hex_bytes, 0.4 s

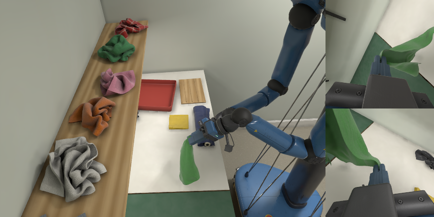R 64 922 769, -87 46 -18, -40 -45 80, 2. L 60 776 631, -83 56 1, 54 79 30, 2. Base. Camera 1855, -5 68 73, 100 8 0

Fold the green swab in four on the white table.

84A8AA6F08CB7694BDFF87288747A87069C38FFF22800800800
